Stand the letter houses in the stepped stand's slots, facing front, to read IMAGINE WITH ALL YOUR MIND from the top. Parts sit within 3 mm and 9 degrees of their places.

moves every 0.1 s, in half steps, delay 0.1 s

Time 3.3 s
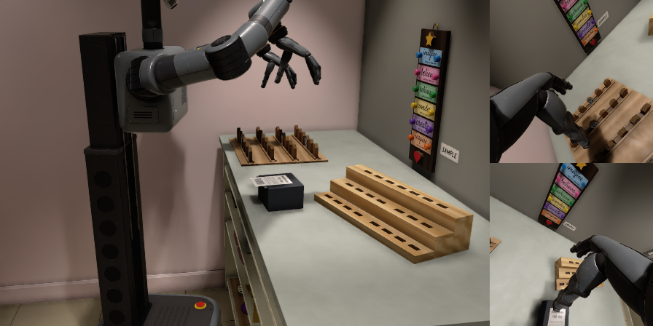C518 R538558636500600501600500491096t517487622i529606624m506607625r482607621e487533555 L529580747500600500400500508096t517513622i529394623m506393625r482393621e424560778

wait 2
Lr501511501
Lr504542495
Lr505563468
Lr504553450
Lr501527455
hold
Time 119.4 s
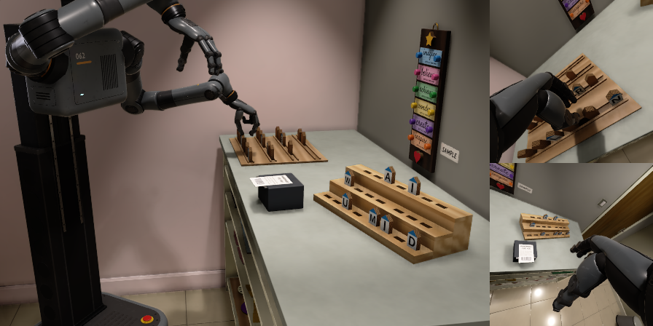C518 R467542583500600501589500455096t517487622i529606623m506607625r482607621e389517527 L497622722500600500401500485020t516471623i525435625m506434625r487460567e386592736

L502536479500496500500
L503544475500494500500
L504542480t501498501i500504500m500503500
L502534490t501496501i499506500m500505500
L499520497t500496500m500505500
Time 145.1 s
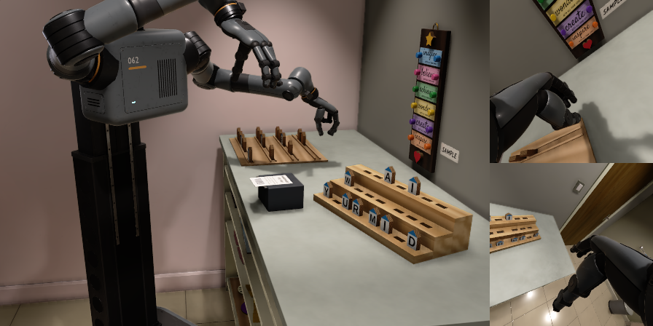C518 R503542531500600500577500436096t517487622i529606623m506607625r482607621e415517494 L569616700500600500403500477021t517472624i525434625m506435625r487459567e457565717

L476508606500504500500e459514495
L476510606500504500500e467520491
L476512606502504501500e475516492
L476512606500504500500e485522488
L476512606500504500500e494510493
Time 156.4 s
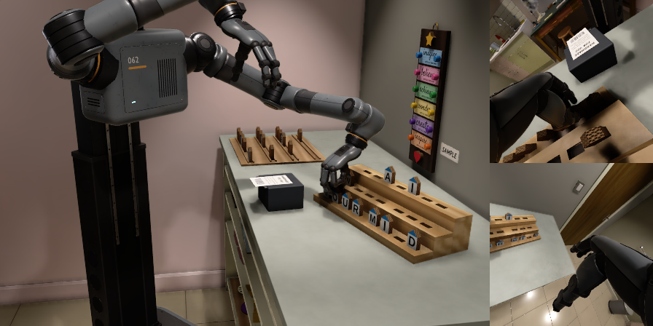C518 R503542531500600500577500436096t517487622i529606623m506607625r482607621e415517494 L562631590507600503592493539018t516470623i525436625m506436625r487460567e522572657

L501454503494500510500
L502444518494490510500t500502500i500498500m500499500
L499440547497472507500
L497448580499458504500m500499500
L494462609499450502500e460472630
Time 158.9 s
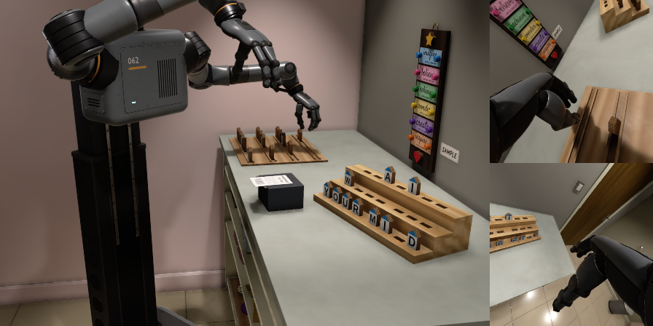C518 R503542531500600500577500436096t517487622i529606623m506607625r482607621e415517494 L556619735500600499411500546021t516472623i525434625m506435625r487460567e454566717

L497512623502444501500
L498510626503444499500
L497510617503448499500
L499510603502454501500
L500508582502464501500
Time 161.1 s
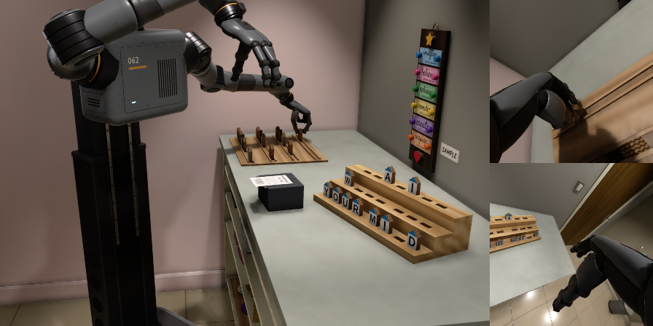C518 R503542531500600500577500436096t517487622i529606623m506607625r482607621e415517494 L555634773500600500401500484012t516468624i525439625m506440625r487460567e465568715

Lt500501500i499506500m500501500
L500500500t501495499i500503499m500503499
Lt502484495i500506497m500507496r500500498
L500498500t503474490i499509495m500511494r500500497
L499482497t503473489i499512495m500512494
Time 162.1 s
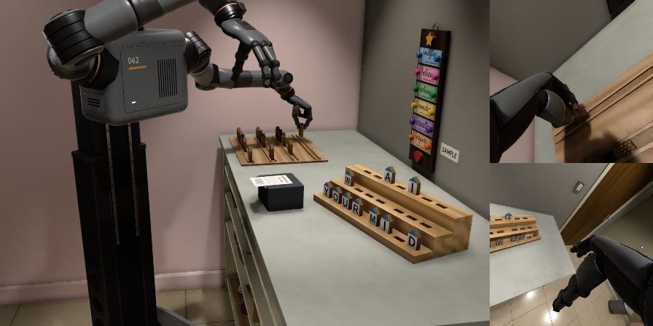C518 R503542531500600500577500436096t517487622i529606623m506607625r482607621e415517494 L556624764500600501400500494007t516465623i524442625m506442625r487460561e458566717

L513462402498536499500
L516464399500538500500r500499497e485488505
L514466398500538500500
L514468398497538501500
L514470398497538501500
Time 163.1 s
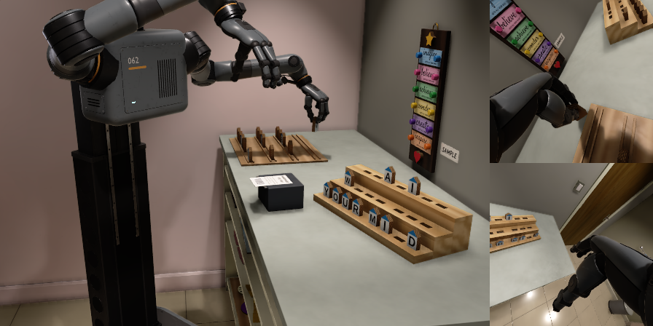C518 R503542531500600500577500436096t517487622i529606623m506607625r482607621e415517494 L564607711500600500420500560007t516465623i524442625m506442625r486457556e459562718

L514472398500536500500e539490500
L514474398498538499500e544490498
L514472398498538499500
L513474400500536500500
L511478410500532500500
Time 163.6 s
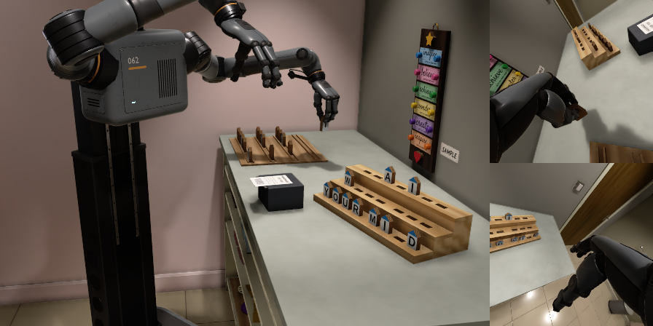C518 R503542531500600500577500436096t517487622i529606623m506607625r482607621e415517494 L568600683500600500445500583007t516465623i524442625m506442625r486457556e471559717

L509482426500526500500
L508486447497520501500
L506490464497514501500
L502494484
L500498496
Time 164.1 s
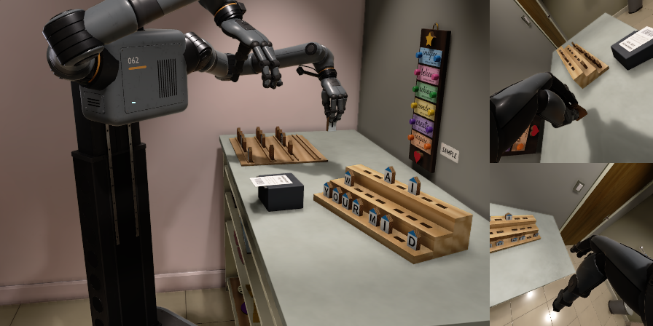C518 R503542531500600500577500436096t517487622i529606623m506607625r482607621e415517494 L570596667500600500463500593007t516465623i524442625m506442625r486457556e480558715

hold
hold
B502500495
B507500481
R499500497 L501500498 B513500462
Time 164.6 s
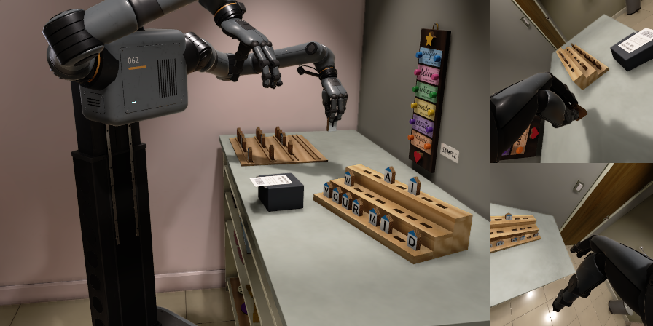C518 R503542531501600500576500435096t517487622i529606623m506607625r482607621e414517493 L571596666500600500463500593007t516465623i524442625m506443625r486457556e482558713

L503500493 B517499445
L502500488 B519499440
R499502491 L499498491503502499500 B517499447
B511499465
L496498509 B505500485
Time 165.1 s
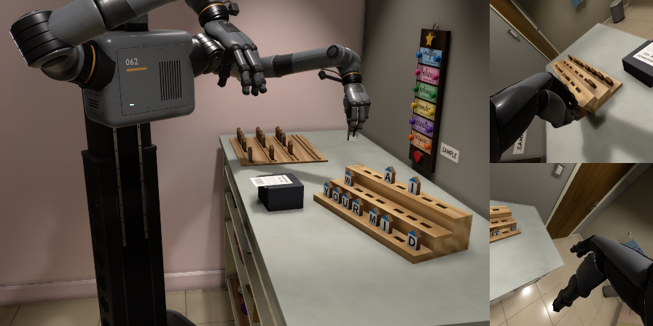C518 R492543506500600501563500422096t517487622i529606623m506607625r482607621e397517488 L584596626500600501482499598007t516465623i524442625m506442625r486457556e505557692

R499496514 L497498514498498499500
L500500511
hold
hold
hold
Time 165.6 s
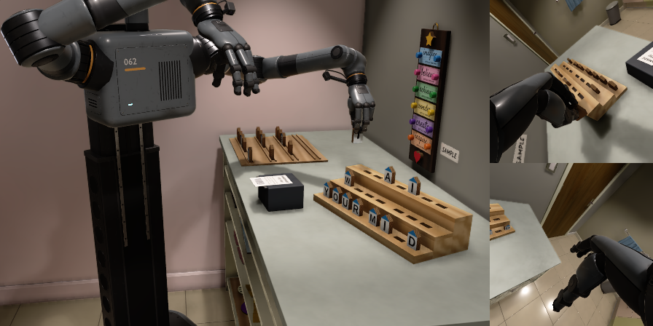C518 R492542508501600500563500422096t517487622i529606623m506607625r482607621e398517488 L584596628500600500481500598007t516465623i524442625m506443625r486457556e504558693

hold
hold
hold
hold
L499506480500514500500
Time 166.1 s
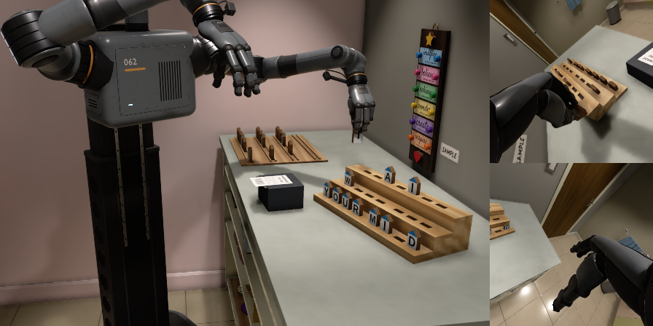C518 R492542508501600500563500422096t517487622i529606623m506607625r482607621e398517488 L584596628500600500481500598007t516465623i524442625m506442625r486457556e504558692

L498512461500530500500
L498518439500548500500
L496524421500562500500
L497528409500572500500
L495530402502576501500
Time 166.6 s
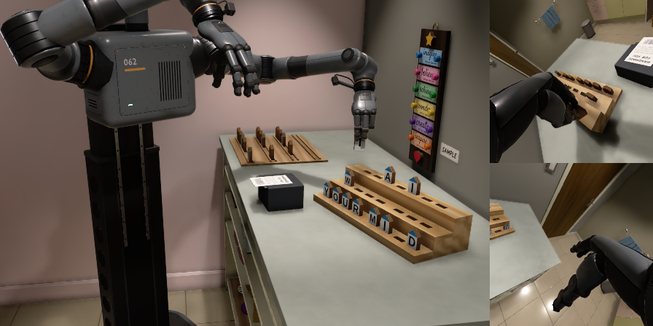C518 R492542508501600500563500422096t517487622i529606623m506607625r482607621e398517488 L583600613500600500521500598007t516465623i524442625m506443625r486457556e520556681

L496528400504576500500
L495526402508576497500
L493524407510572495500
L492522415512564492500
L495516431510550491500
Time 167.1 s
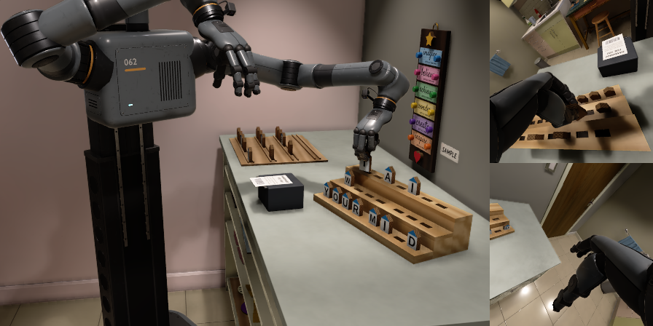C518 R492542507500600500563500422096t517487622i529606623m506607625r482607621e398517488 L582608588503600506578494562007t516465623i524442625m506443625r486457556e536560651

L495510451507536494500
L496506473504520495500
L498504489501508498500
hold
L500500500500500500500
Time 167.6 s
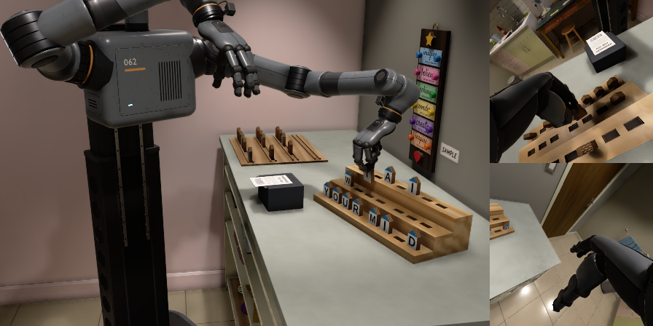C518 R492542508501600500563500422096t517487622i529606623m506607625r482607621e398517488 L582611579509599510590488541007t516465623i524442625m506442625r486457556e539561642

hold
hold
hold
hold
L502526501510504491500
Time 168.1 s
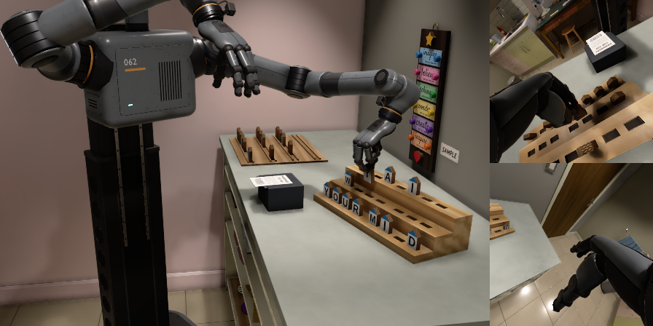C518 R492542508501600500563500422096t517487622i529606623m506607625r482607621e398517488 L582611579509599510590488541007t516465623i524442625m506442625r486457556e539561642

L502552501520508482500
L496550494523508479500
L491534490521504478500
L490520487514502486500
L492512488t503476491m500514493
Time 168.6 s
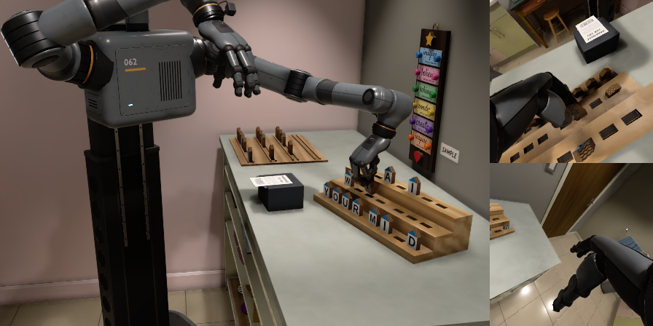C518 R492542507500600500563500422096t517487622i529606623m506607625r482607621e398517488 L581621578525593526589467533007t516465623i524442625m506442625r486457556e538564638

L495506490497500501500
L498506495492498505500
L504504506482498512500
L511504515474498518500
L514508518472498521500
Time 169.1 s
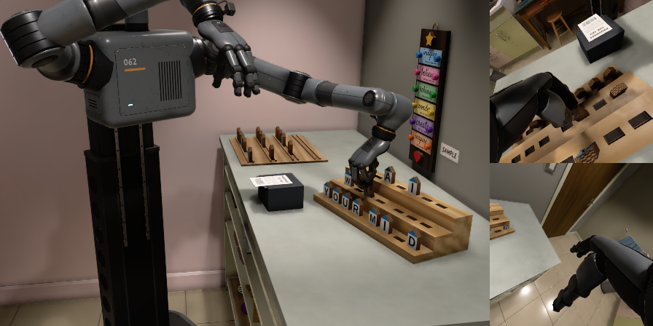C518 R491542508501600500563500422096t517487622i529606623m506607625r482607621e398517488 L581622578518597515590478537007t517466623i524442625m506443625r486457556e537565640

L514512518476498523500
L509508510486500514500
L501502503494500504500
hold
hold
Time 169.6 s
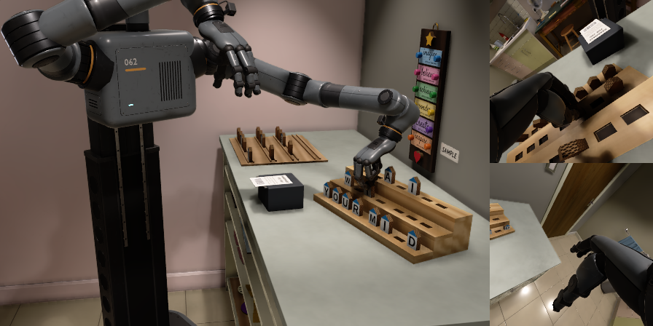C518 R492542507500600500563500422096t517487622i529606623m506607625r482607621e398517488 L583624580507600504591492540007t516466623i524442625m506443625r486457556e537566640

hold
hold
Lt501487496i500507498m500507497
Lt499500500i500501500m500501500
Lt500501500i500499500m500499500
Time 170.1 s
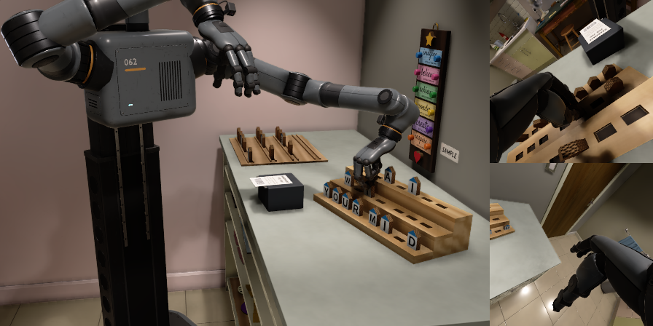C518 R492542508500600500563500422096t517487622i529606623m506607625r482607621e398517488 L583624580507600504591492540008t516467624i524442625m506443625r486457556e537566640

Lt500501500i500498500m500498500
Lt500501499i500497499m500498499
Lt500502500i500497500m500497500
Lt500504500i500496500m500495500r500502504
Lt501503500r500501505
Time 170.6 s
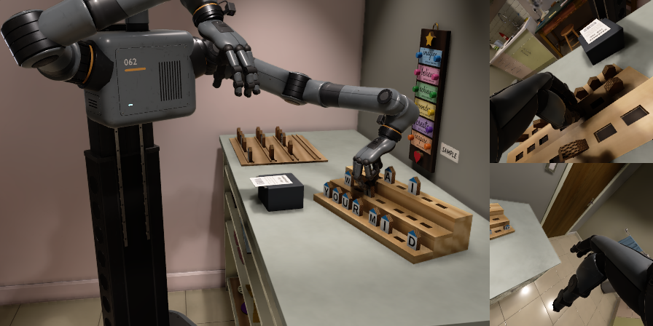C518 R492542508501600500563500422096t517487622i529606623m506607625r482607621e398517488 L583624580507600504591492540015t516470624i525438625m506439625r486457557e537566640

Lt501501500r500501505
Li500499500r500501506
Lt500499500
Lr500501504
L500498500
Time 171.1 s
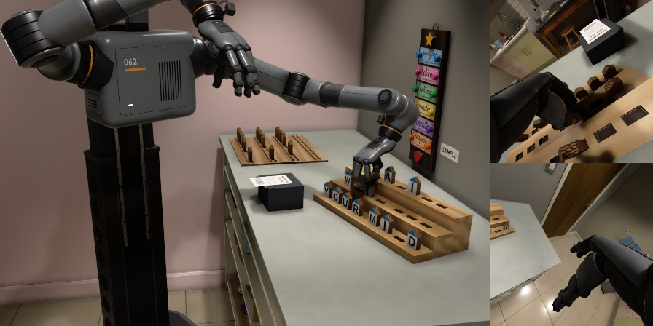C518 R492542508501600500563500422096t517487622i529606623m506607625r482607621e398517488 L583624580507600504591492540019t517471624i525436625m506436625r487459565e537566640

L498496499r500500502
L498490499
L500480500499500502500
L500468500497500507500
L502454501493500512500
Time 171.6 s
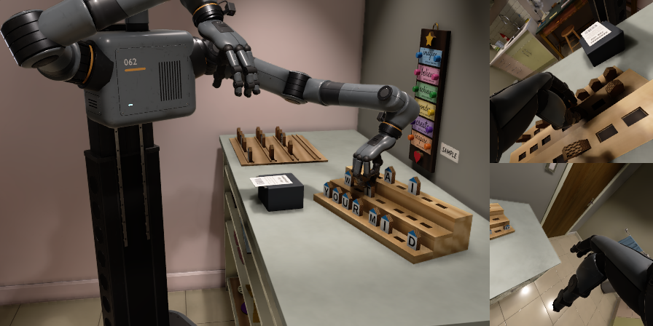C518 R492542508501600500563500422096t517487622i529606623m506607625r482607621e398517488 L583620580505600503592494540019t517471624i525436625m506436625r487459567e537565640

L496454522494492510500t500501500i500498500m500499499
L486466559498478506500
L476480589499466502500i500499500
L469488606499460502500m500499500e457464633
L466494609499458502500e445456629
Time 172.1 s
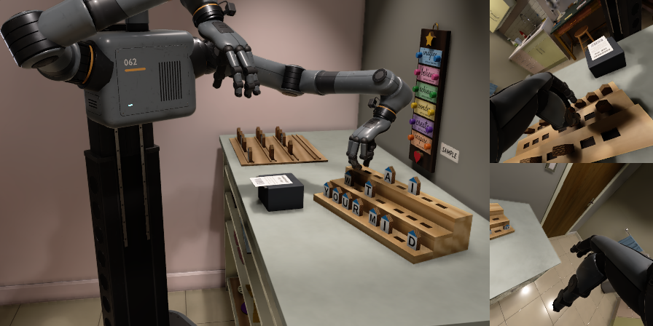C518 R492542508501600500563500422096t517487622i529606623m506607625r482607621e398517488 L578612596500600500581500559021t517472624i525434625m506435624r487459567e532559662

L465498602499460502500e433482611
L465500600500462500500e421502598
L463506610502458501500
L462504618501454503500
L461504622499454502500
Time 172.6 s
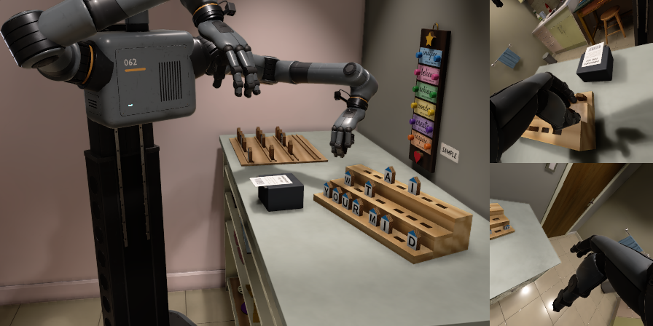C518 R492542507500600501563500422096t517487622i529606623m506607625r482607621e398517488 L569612624500600500552500585021t517472624i525435625m506434624r487459567e510558689

L461504622500454500500
L458506619502456501500
L457506616502456501500e385530530
L456506614502454501500e383556508
L455506616501454503500e390566489
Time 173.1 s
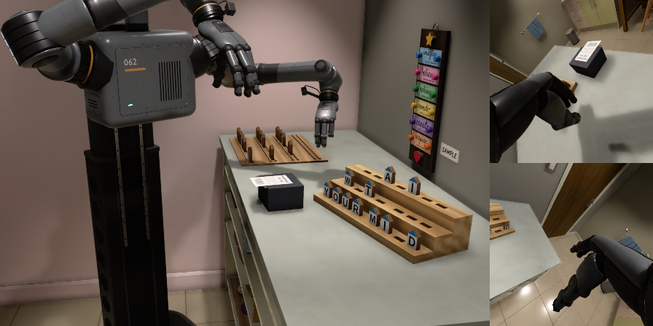C518 R492542508500600500563500422096t517487622i529606623m506607625r482607621e398517488 L557613656501600500512500599021t517472624i525435625m506434624r487459567e478565700

L453508615499456502500e402554481
L452510612500456500500e413542477
L450510611502454501500e421534476
L448508611501454503500e434532472
L448508613501456503500e440518477
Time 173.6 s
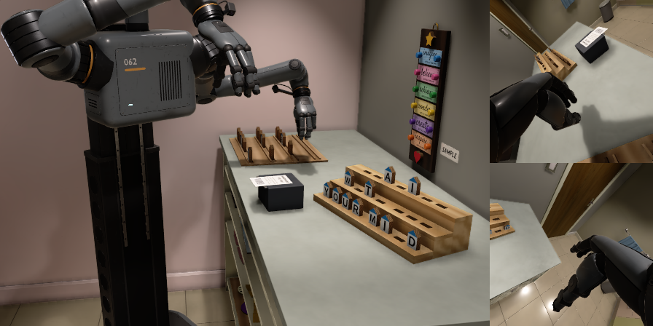C518 R492542508500600500563500422096t517487622i529606623m506607625r482607621e398517488 L544614687500600500469500595021t517472624i525435625m506434624r487459567e454577693

L448508611500456500500e447506482
L446508610500454500500e460516476
L445510609502454501500e466516476
L443510607502456501500
L442508606500456500500
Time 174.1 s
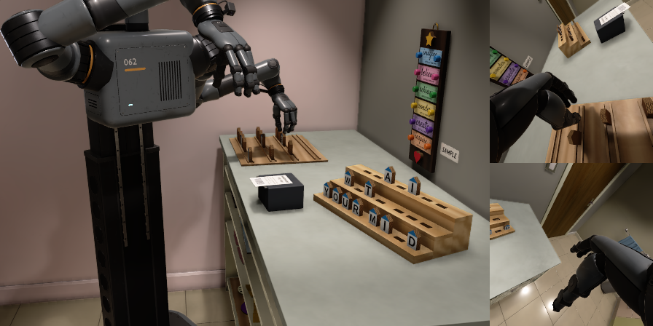C518 R492542508501600500563500422096t517487622i529606623m506607625r482607621e398517488 L529617717500600500433500574021t517472624i525435625m506434624r487459567e443579688

L442508606500454500500
L439510607502454501500e493508491
L437510606502456501500e501510492
L438510605500456500500e510510497
L436508604502454501500e514504503
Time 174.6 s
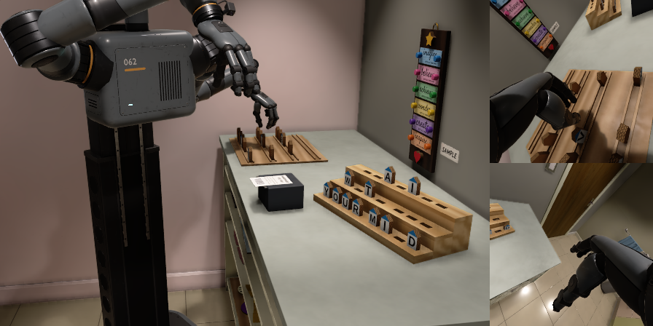C518 R492542508501600500563500422096t517487622i529606623m506607625r482607621e398517488 L512619746500600500408501540021t517472624i525435625m506434624r487459567e441580687

L434510603502454501500e511494511
L434510603502454501500
L435510601502456501500
L443508591502460501500
L451506577502466501500
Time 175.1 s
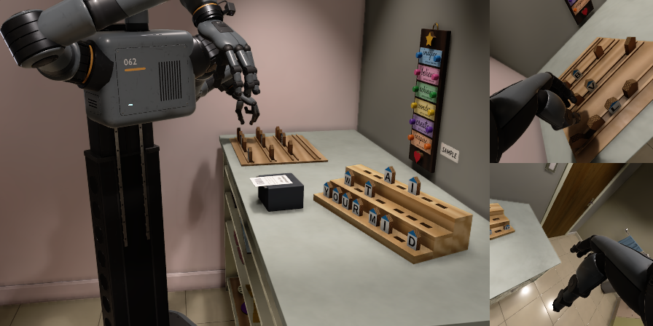C518 R492542508501600500563500422096t517487622i529606623m506607625r482607621e398517488 L494622772500600499400500500021t517472624i525435625m506434624r487459567e444575692

L465504557502474501500
L476502540502482501500
L488500521
L496500509502498501500
L501500503
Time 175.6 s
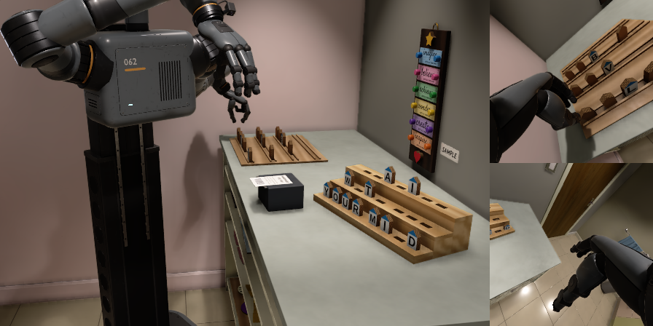C518 R492542508501600500563500422096t517487622i529606623m506607625r482607621e398517488 L488622782500600500401500486021t517472624i525435625m506434624r487459567e447571695

hold
hold
L503518493500498500500
L505536487
L505544487500498500500
L504540489500498500500t500497500i500503500m500502500
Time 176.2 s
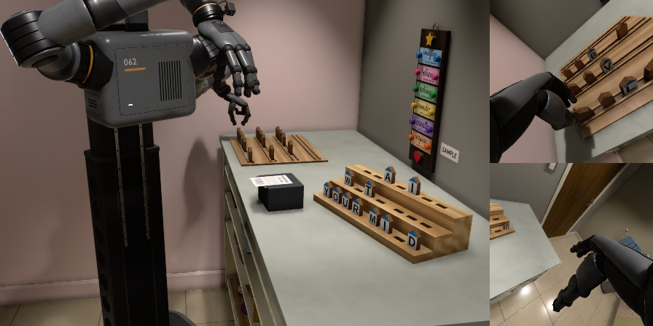C518 R492542508501600500563500422096t517487622i529606623m506607625r482607621e398517488 L489627780500600500401500485021t517472624i525435625m506434624r487459567e447574693

L500532494t500495500i499506500m500504500
L501522498m500504500
Lt500495500i499506500m500505500
L500502500t500496500i499506500m500505500
Lt500501500i500501500m500505500
